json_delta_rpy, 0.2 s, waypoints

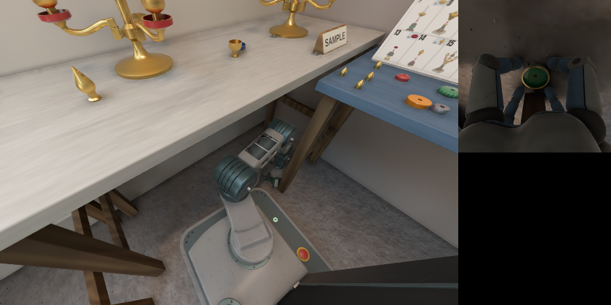R 299 -427 21, -3 0 -100, -64 -77 2, 71, tips 0 -45 157, 45 0 158, 0 45 158, -45 0 158. Base. Head -33 51. Camera 4 121 979, 53 -34 -77, -54 -84 0

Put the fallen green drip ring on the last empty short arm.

{"arm": {"position": {"x": 0.7, "y": -1.9, "z": -0.7}, "rotation": {"roll": 0.0, "pitch": -0.1, "yaw": -0.2}, "thumb": {"thumb_x": 0.0, "thumb_y": -0.1, "thumb_z": 0.0}, "index": {"index_x": 0.2, "index_y": 0.0, "index_z": 0.0}, "middle": {"middle_x": 0.0, "middle_y": -0.1, "middle_z": 0.0}, "ring": {"ring_x": -0.2, "ring_y": 0.0, "ring_z": 0.0}}, "base": {"forward": 1.1, "left": 0.0, "turn_left": 0.1}, "head": {"pan": 0.8, "tilt": 0.0}}
